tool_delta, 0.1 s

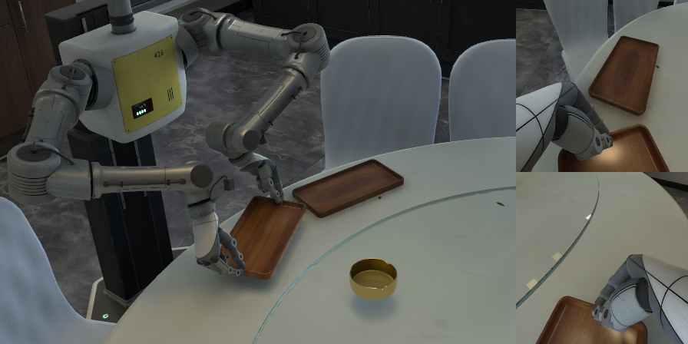R -121 968 1201, 56 82 12, -32 34 -89, 0, tips 17 43 133, 19 59 134, 7 49 68, -11 47 60. L -23 968 1472, 36 82 -44, -31 -34 -89, 0, tips 17 -42 134, 18 -59 135, 7 -49 68, -11 -47 60. Camera 1030, -4 51 86, 100 8 0

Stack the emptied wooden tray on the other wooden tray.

R500490503499501502500t504531485i504471484m500500500r500499500 L509491499498500501500t504466483i507531483m500501500r500501500
